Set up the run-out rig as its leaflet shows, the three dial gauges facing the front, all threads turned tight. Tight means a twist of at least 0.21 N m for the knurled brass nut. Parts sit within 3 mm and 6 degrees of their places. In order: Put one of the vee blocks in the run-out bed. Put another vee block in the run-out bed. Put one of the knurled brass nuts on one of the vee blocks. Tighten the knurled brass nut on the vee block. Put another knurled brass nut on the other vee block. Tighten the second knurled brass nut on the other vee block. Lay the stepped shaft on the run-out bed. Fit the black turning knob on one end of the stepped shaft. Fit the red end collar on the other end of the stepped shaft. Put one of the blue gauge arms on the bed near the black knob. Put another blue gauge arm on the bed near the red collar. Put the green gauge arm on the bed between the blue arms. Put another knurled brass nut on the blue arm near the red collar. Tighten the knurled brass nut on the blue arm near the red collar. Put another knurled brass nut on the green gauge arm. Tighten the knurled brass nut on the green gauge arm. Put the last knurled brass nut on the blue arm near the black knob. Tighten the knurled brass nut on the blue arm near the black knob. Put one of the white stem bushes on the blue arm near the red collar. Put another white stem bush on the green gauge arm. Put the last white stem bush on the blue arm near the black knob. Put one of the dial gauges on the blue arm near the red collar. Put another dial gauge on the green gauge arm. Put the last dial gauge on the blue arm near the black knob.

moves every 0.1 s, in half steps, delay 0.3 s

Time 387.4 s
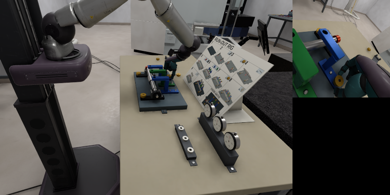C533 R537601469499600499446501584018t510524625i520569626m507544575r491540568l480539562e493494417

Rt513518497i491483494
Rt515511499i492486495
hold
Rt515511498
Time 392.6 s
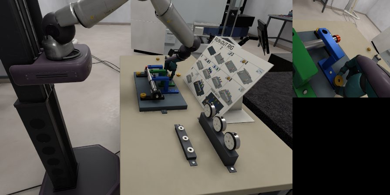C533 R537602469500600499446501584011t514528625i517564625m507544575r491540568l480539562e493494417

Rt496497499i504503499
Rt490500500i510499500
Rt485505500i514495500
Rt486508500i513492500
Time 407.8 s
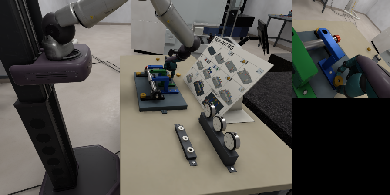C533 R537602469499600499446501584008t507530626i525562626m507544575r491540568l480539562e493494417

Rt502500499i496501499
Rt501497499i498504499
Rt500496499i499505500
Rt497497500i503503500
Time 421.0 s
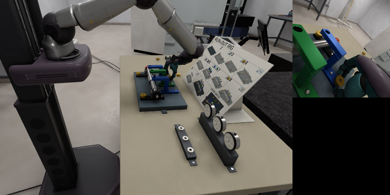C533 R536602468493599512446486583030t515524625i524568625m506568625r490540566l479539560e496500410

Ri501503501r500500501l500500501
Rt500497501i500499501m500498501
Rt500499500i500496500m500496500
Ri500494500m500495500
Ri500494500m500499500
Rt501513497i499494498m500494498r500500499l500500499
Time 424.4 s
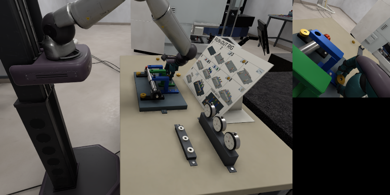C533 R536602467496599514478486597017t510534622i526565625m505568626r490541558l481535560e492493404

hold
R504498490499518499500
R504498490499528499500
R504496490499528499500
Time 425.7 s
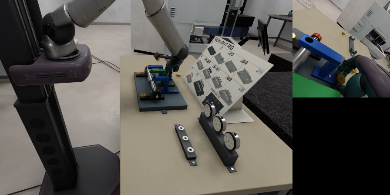C533 R536602467500599514503486599018t511535622i527565625m504570627r490541558l481534560e489489400

R493454490t503490501i498504500m501500499r500500504l499503500
R493448487t503492502i497502500m501498499l500502501
R494462491t502497501m501498499l500502501
Rr500500502
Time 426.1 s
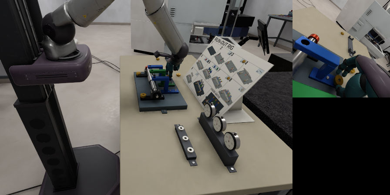C533 R536599467500599514504486599031t512527623i526571625m505574626r490541559l480535560e487486400

hold
R499500501r500500502l500501500
Rr500500502
hold
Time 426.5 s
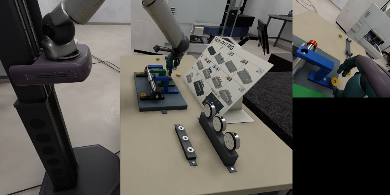C533 R536593466500599514504486599035t515522624i524572625m506572625r490541563l479537561e484482400

Rt500496501i499505501m500496498l500501499
Rt500486502i497516502m499483487
Rt500475501i494526500m499476471r500500501
Rt500471498i493526497m500477456
Ri494518496m501488467r500499501
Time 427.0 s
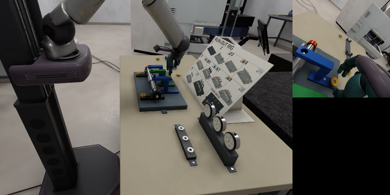C533 R536593466500599514504486599040t514517625i523578627m506566621r490541565l479539560e484483400

Rt501489497
Rm501499494
Rm500500496
Rt500502501i500498501
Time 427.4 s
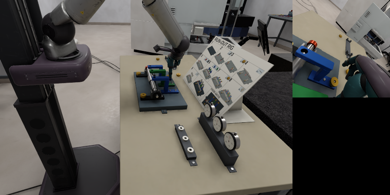C533 R536593466500599514504486599069t514490624i516604624m506543580r490540566l479539560e484483400

R501486507t500517502i500482502
R507466516497502500500
R521466538494504500500t500513500
R538488564492506500500t500508499i500490499
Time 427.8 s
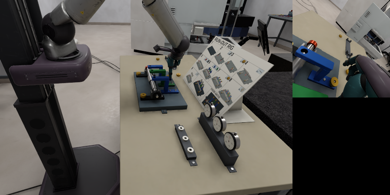C533 R536593466500599514504486599070t515489623i515605624m506543575r490540566l479539560e484483400

R553516585489506500500t500510500i500489500
R560532595486508500500t500514500i500488500e542546602
R562532596486508500500t500512500i500493500e538552609
R562532596486510500500t500509500i500495500
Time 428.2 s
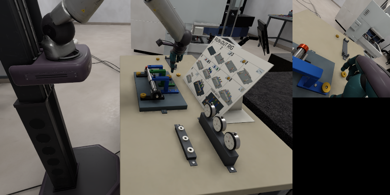C533 R540590472500599511506489599042t515507624i515584625m506543575r490540566l479539560e484480405

R551536582489508500500t500502500i500496500
R535544561493506499500t500502500
R520540534t500505499i500493499m500500499l500500499
R508526514497502497500t501517496i502483496m500500497r500500497l500500498
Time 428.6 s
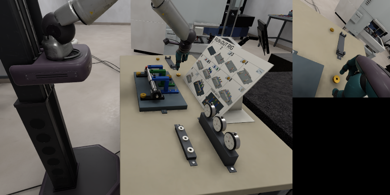C533 R551595488499600503511498599023t515520625i515574625m506543575r490540566l479539560e490488423

Rt499500500i500501500m500501500r499500500l500501500
Rt499495501i499505501l500500501
Rr500500502
Rt500496501
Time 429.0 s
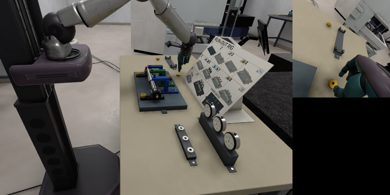C533 R555601494500600500513500599008t516530623i516563623m506543573r490540565l479539558e493495432

R499512501i500501500
R499534501
R499550501
R497554500
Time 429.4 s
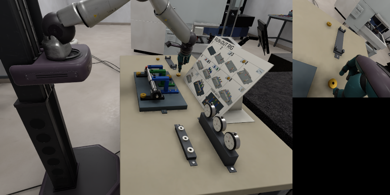C533 R555601494500600500513500599021t514522625i515571625m506544574r490540566l478539560e493495432

R499538501
R497522500
hold
hold
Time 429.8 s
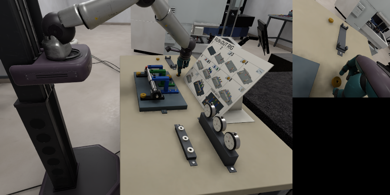C533 R556609494500600500513500599021t514521625i515572625m506544574r490540566l478539560e495500432

hold
Rt501507499i500496500
hold
Rt500506500i499496500
Rt500504500i500495500
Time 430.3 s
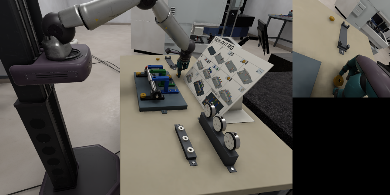C533 R556611494500600500513500599020t515523625i515571625m506544574r490540566l478539560e496502432

Rt500498500i500495500
Rt500503499i500496499r500500499
Rt501511497i502490497m500500497r500500497l501501498
Rt501519495i502486495
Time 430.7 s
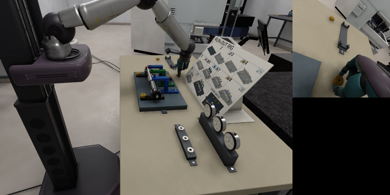C533 R556611494500600500513500599014t515527625i515568626m506544574r490540566l478539560e496502432

Rt502518495i502486496m500500497r500500497l501500497
Ri502485495m500500497r500500497l501500497
Rm500500497r500500497
Rm500500497r500500497l500500498
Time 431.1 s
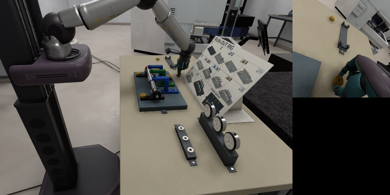C533 R556611494500600500513500599012t515529624i515566625m506544572r490540563l479540558e496502432

Rm500500497r500500497l500500498
Rt501511497i501490498m500500497l500500498
Rt501509498i501493498r500501498l501499500
hold
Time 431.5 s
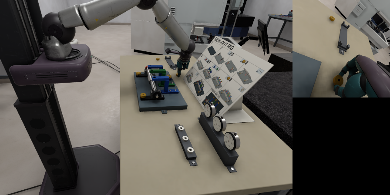C533 R556611494500600500513500599011t515529624i516566625m506544568r491540560l479540555e496502432

Ri501492498
Rt501508498i501491498l501499500
hold
hold
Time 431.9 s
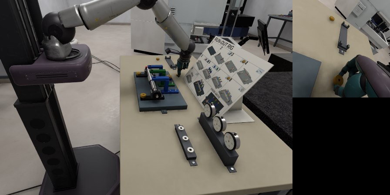C533 R556611494500600500513500599012t515529624i515567625m506544566r491540558l479539554e496502432

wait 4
R497480497500498500500
R499460487500494500500
R503450458500484500500
R507454425500472500500
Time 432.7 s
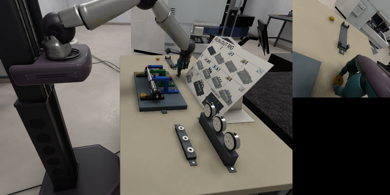C533 R556611494500600500513500599012t515529624i515567625m506544566r491540558l480538554e496502432

R509464401500462500500
R508468391500456500500
R493470394500456500500
R478470398500456500500e503502455
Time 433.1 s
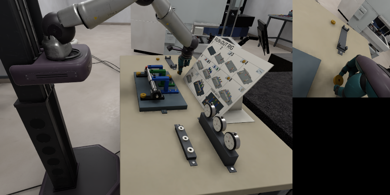C533 R556604488500600500506500600012t515529624i515567625m506544566r491540558l480538554e495498428

R455470409500456500500
R435470418499456501500
R420470425499456501500
R415474429499458501500
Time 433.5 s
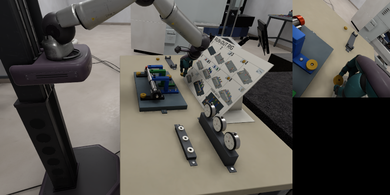C533 R556598468501600500477500597012t515529624i515567625m506544566r491540558l480538554e494496416

R428494445500466500500
R449516463499476501500
R472522483499486501500
R486514494
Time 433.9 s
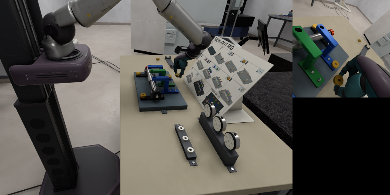C533 R544593455501600500454500589012t515529624i515567625m506544566r491540558l480538554e490488410

hold
hold
hold
R499500501
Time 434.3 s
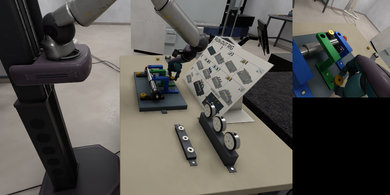C533 R539596451501600500446500584012t515529624i515567625m506544566r491540558l480538554e490489409

R499504501
R499508501
R499512501499500501500
R499512501
R499510501
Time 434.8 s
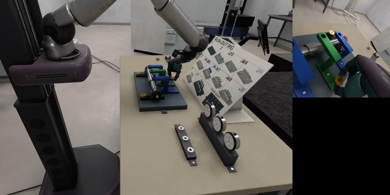C533 R539596451501600500446500584012t515529624i515567625m506544566r491540558l480538554e490489409

R499508501
R497508500
R496510501
R496512501
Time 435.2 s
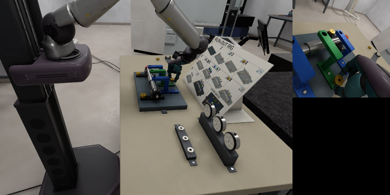C533 R539598451500600499446500584012t515529624i515567625m506544566r491540558l480538554e491491409

R497512503
R497510503
hold
hold
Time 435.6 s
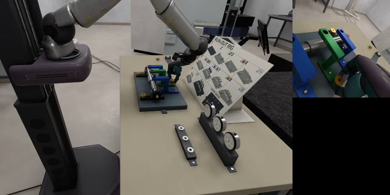C533 R539600451500600499446500584012t515529624i515567625m506544566r491540558l480538554e492492409

Rt499500500i500501500m500499509r499500506l499501505
Rt500504499i500496499m500499508r499500507
Rt501509498i501491498m500500503r499501503l500502502
Rt501512497i501488497m500500497r500501498l501501497
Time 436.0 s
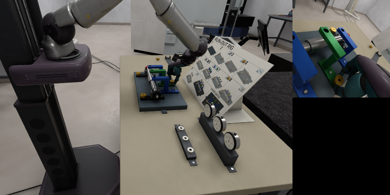C533 R539601451500600499446500584012t515529624i515567625m506544566r491540558l480538554e492492409

Rl501501497
R497500500m500500497r500500497l501500498
Rt501509498i501492498m500500497r500500497l500500498
Rt501516495i502484495m500500501r500500501l500500501
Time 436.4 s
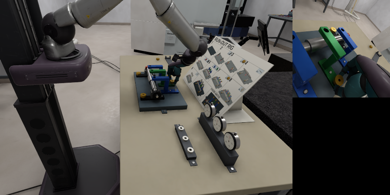C533 R539601451500600499446500584011t515529624i515566625m506543570r490541561l479540556e492492409

Rt500501499i500498499m500500503r500500503l500500502
Rt500495500i500505500m500500505r500500504l500500503
Rt496495500i504504500r500500503l501500503
Rt490499500i510501500m500500503r500500503
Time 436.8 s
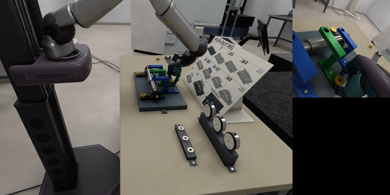C533 R539601451500600499446500584010t515529624i515566625m507543569r490541560l479540555e492492409

Rt485504500i515495500m500501503l501500502
Rt486508500i513493500r500500502
Rt494509500i506491499l500500501
Rt504513500i497488498m500500501r500500501l500500501
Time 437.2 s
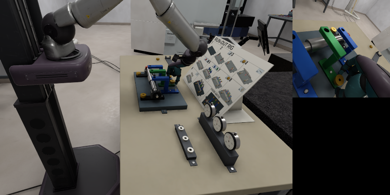C533 R539601451500600499446500584016t508525624i522570625m507543573r490541565l479540559e492492409

Rt512516498i492484495r500500501
Rt515511499i492486496m500500501l500500501
Rr500500501
Rt514510498i493487495m500500501
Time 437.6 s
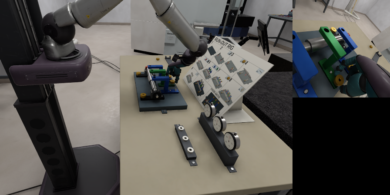C533 R539601451500600499446500584001t501536624i530561625m507544575r490541566l479539560e492492409

Rt513511496i493486494
Rt514513496i493485494
Rt513514495i493485494
Rt513516494
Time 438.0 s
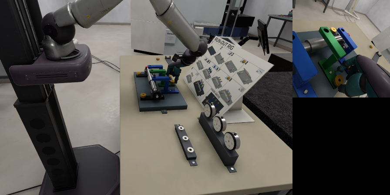C533 R539601451500600499446500584004t505534625i527563626m507544576r490541567l479539561e492492409

Ri496483493r500500501l500500501
Rt510518493i498482494
Rt502499499i496500499m500500501
Rt501497500i498502500
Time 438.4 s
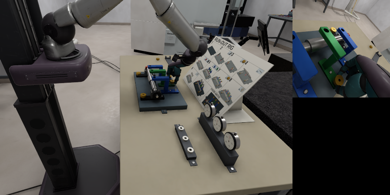C533 R539601451500600499446500584010t512530625i519566625m507544576r490541567l479539561e492492409

Rt500495500i500505500
Rt498496500i502503500
Rt492498500i508501500
Rt486503500i513496500
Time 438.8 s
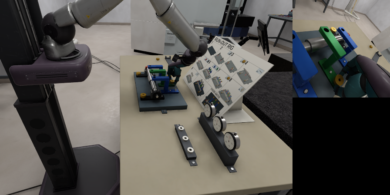C533 R539601451500600499446500584014t515527624i515568625m507544577r490541568l479539562e492493409

Rt485507500i515493500
Rt490509499i509492499
Rt500512499i500490498
Rt510516498i493485496
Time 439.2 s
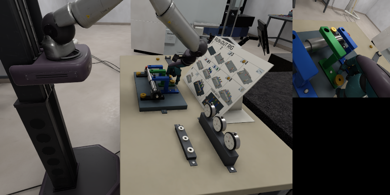C533 R539601451500600499446500584013t502527625i528567625m507544577r490541568l479539562e492492409

Rt513517498i491483495
Rt514509499i493487496
Rt514509498
Rt514510497i493487494
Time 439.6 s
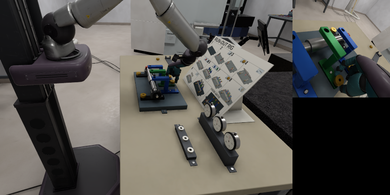C533 R539601451500600499446500584001t501537624i529561625m507544577r490541568l479539562e492492409

Rt514512496i493486494
Rt514513495i493485493
Rt513515495i494484494
Rt512516494i495483494
